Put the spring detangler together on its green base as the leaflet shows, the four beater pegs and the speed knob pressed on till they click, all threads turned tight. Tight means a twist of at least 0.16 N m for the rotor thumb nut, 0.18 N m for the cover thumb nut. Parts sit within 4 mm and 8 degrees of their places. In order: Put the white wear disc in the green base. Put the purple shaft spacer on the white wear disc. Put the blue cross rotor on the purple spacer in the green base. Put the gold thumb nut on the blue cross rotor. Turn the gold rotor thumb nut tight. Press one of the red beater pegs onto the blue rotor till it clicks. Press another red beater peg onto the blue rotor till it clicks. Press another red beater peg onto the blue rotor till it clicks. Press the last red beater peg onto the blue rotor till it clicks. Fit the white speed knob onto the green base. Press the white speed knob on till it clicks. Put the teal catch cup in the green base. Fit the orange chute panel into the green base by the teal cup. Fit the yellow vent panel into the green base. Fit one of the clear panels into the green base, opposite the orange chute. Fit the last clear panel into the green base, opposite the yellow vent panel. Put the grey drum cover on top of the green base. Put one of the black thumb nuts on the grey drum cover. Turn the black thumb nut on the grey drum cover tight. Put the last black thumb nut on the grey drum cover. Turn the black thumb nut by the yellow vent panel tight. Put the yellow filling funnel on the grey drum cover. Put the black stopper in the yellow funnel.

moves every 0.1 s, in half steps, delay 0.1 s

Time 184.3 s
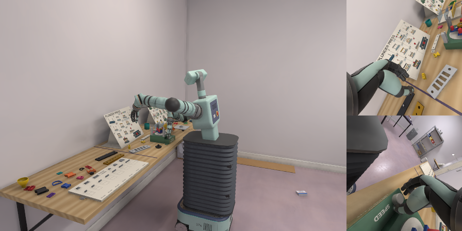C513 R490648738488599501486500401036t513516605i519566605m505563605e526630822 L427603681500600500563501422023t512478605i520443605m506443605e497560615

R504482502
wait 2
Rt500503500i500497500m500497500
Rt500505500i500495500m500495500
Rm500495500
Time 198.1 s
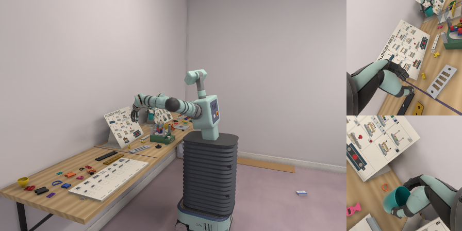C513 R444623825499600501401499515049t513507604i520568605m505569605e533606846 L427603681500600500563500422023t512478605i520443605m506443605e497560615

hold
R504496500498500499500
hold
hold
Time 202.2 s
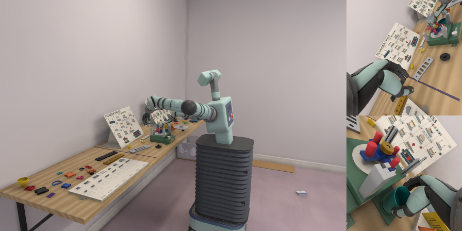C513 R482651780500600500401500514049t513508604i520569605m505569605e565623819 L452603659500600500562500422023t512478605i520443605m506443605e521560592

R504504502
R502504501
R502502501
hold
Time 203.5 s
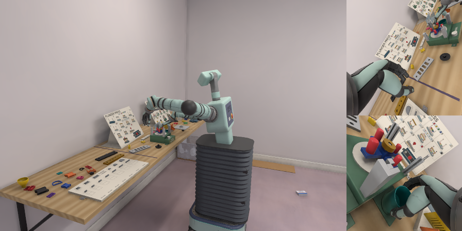C513 R482653780500600500401500514058t513503604i520574605m505574605e565624819 L452603659500600500562500422023t512478605i520443605m506443605e521560592

hold
hold
R503486499
R503466499
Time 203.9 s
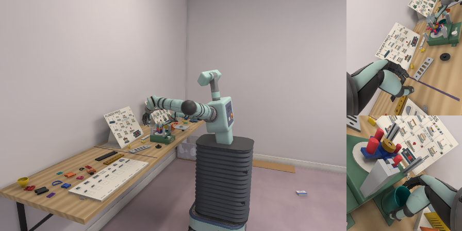C513 R482652780500600500401500514066t513500604i520579605m505579605e565624819 L452603659500600500562500422023t512478605i520443605m506443605e521560592

R504450504
R505444512500502500500
R509452527500506500500t500506500i500494500m500495500
R514466545500508500500t500512500i500489500m500489500
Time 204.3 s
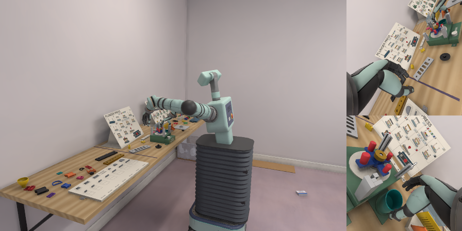C513 R482642782500600500401500515066t513500604i520579605m505579605e564619821 L452603659500600500562501422023t512478605i520443605m506443605e521560592

R521478562500510500500t500512500i500488500m500488500
R527482580500514500500t500512500i500488500m500488500
R530484593500518500500t500511500i500488500m500488500
R532484598501518498500t500510500i500495500m500492500e551484528
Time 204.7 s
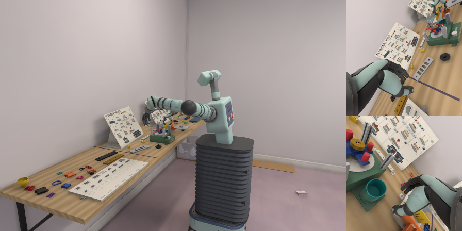C513 R488638800499600500404500526036t513515605i520563605m505563606e573614829 L452603659500600500562501422023t512478605i520443605m506443605e521560592

R528484592501516498500t500503500i500495500m500495500
R523486579500516500500t500503500i500497500m500497500
R519488561500512500500t500500499i500498500
R514492543500508500500t500506499i499497499m500496499
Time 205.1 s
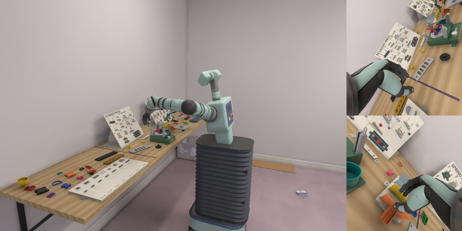C513 R492635816500600500407500536026t513519605i520558605m505558606e581611833 L452603659500600500562500422023t512478605i520443605m506443605e521559592

R510494525t499500500i500499500m500499500
R506496510502502501500t500505499i500497499m500498499
Rt500500501i500500501m500501500
hold
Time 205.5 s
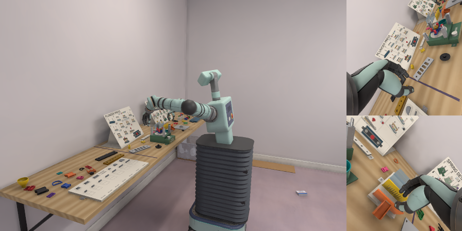C513 R494635820500600500408500539020t513523604i520556605m505556605e584609834 L452603659500600500562500422023t512478605i520443605m506443605e521559592

hold
hold
hold
Ri500500499
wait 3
R503516499
R501534498501502498500
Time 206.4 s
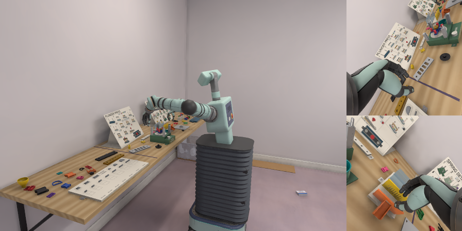C513 R494635820500600500408500539022t513522605i520556605m505557605e584609834 L452603659500600500562500422023t512478605i520443605m506443605e521559592

R500546500
R501548503
R502540501
R503526499
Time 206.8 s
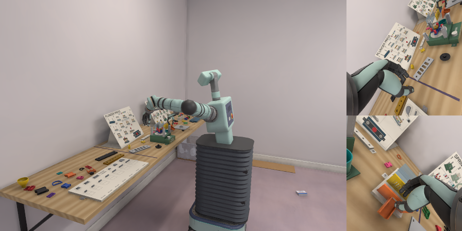C513 R493646820501600500408500539022t513522605i520556605m505557605e585615832 L452603659500600500562500422023t512478605i520443605m506443605e521560592

R503514499
hold
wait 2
Rt500506499i500496500m500496500
hold
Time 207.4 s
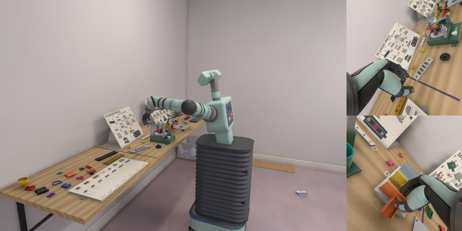C513 R493649820501600500408500540022t513522605i520556605m505557605e586616832 L452603659500600500562500422023t512478605i520443605m506443605e521559592

Rm500496500
Rt500504500i500496500m500495500
Ri500496500
Rt500503500i500496500m500495500
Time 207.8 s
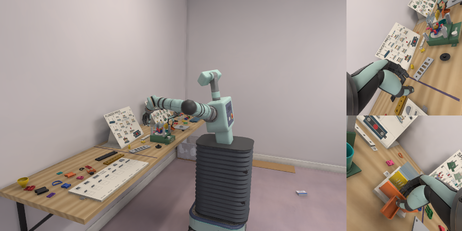C513 R493649820500600500408500540010t513528604i520552605m505551605e586616832 L452603659500600500562500422023t512478605i520443605m506443605e521559592

Rt500504500i500496500m500495500
Ri500496500m500495500
Rt499504500i500496500m500501500
Rt499504500i500501500
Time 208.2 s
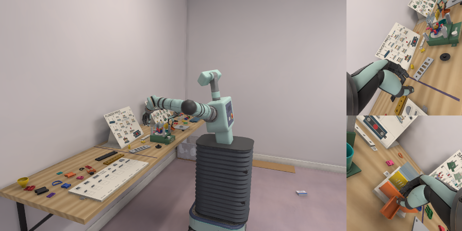C513 R493649820500600500408500540003t513532604i520547605m505547606e586616832 L452603659500600500562500422023t512478605i520443605m506443605e521559592

Rt500501500i500499500m500498499
Rt501503499i499497499m500495499
Rt501507497i499493498m500493498
Rt501509496i498493497m500493497
Rt501509496
R503490499i499495498
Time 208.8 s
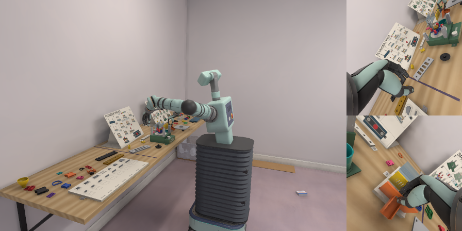C513 R493649820500600500408500540000t513534604i520546605m506546605e586616832 L451603659500600500562500422023t512478605i520443605m506443605e521560592

R503476499
R503454499
R504436500m499495498
R500424496498496499500
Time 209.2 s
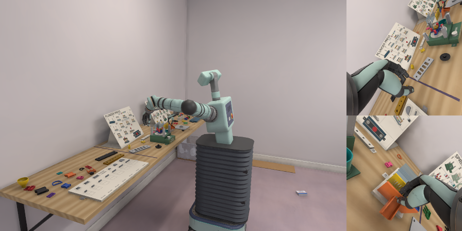C513 R493644820500600500408500540000t513534604i520546605m506546605e585614833 L452603659500600500562500422023t512478605i520443605m506443605e521560592

R497422487498488499500
R494430477500480500500
R491446464499470502500
R491462460499464502500e478498496
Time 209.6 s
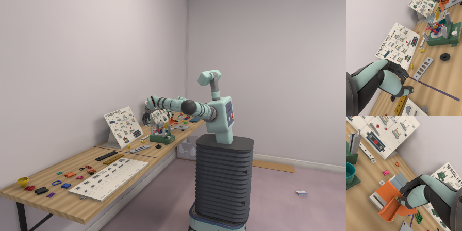C513 R492628817501600500405500532000t513534604i520546605m505546605e581606835 L452603659500600500562500422023t512478605i520443605m506443605e521559592

R490472457499462502500e475506492
R489476459499464502500
R489476459499464502500
R490478457500464500500
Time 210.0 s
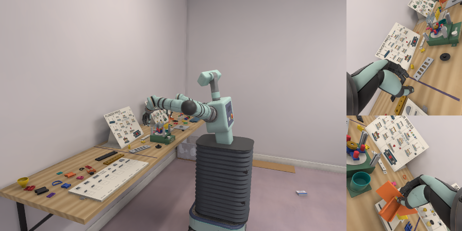C513 R490622808499600500400499504000t513534604i520546605m505546605e577606834 L452603659500600500562500422023t512478605i520443605m506443605e521560592

R490478457500464500500
R489478459497462501500
R491478460497462501500
R491478460499464502500
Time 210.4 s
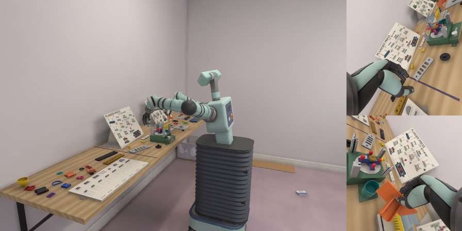C513 R487618799499600500403499476000t513534604i520546605m505546605e571605832 L452603659500600500562500422023t512478605i520443605m506443605e521560592

R489478459499464502500
R490478457499464502500
R489478459499464502500e461500476
R491478460500464500500e460498473
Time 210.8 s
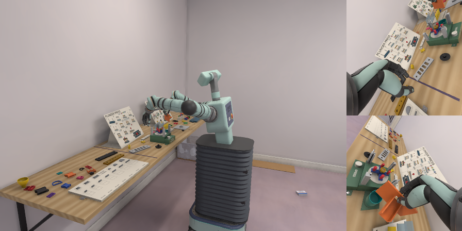C513 R484613789499600499415498447000t513534604i520546605m505546605e561604827 L452603659500600500562500422023t512478605i520443605m506443605e521560592

R491478460497464501500
R489478459497464501500
R489478459499464502500
R489478459499464502500
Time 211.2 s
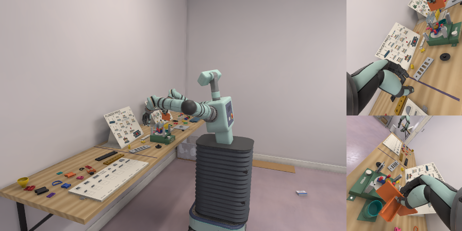C513 R481610780499600498430498428000t513534604i520546605m505546605e555602823 L452603659500600500562500422023t512478605i520443605m506443605e521559592

R491478460499464502500
R492486462500468500500
R494502468500472500500
R495514478499480502500
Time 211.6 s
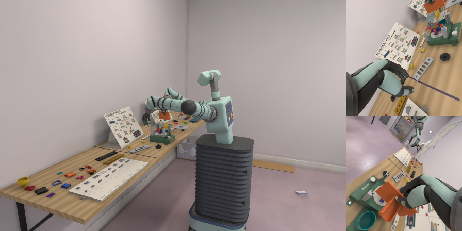C513 R478606771499600497454497411000t513534604i520546605m505546605e546599815 L452603659500600500562500422023t512478605i520443605m506443605e521560592

R500524491499490502500
R503520499
R504508502
hold
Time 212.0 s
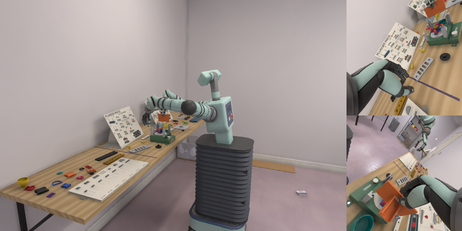C513 R477611768499600497461497408000t513534604i520546605m505546605e545601814 L451603659500600500562500422023t512478605i520443605m506443605e521560592

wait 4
R504496502
hold
R504496502
hold
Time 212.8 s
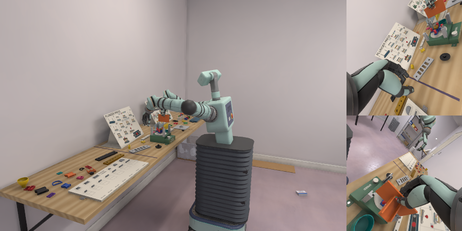C513 R478611769499600497460497408000t513534604i520546605m505546605e545602814 L452603659500600500562500422023t512478605i520443605m506443605e521560592

hold
R503510499500498500500
R503522499501496503500t501508497m500494497
R502522501501496503500
R502516501
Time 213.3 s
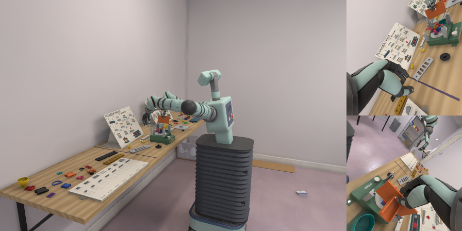C513 R477615768498600497463497407000t513534604i520546605m506546605e546604814 L452603659500600500562500422023t512478605i520443605m506443605e521560592

R503508499500498500500
hold
hold
hold
